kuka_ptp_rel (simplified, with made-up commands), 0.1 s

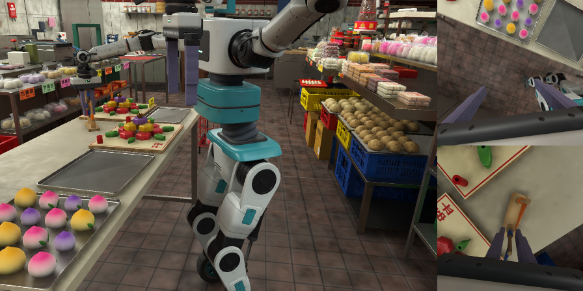R joints 88 62 -105 59 -82 76 -110, 504 -544 64, 0 0 -100, 96 27 0, 28. L joints 9 117 8 113 122 -94 25, 326 407 323, 0 0 -100, 0 -100 0, 128. Torso joints 378. Base. Camera 535 1126 467, -36 -87 -34, -93 38 2

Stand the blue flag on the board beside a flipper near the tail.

R: GRIP(22.8)
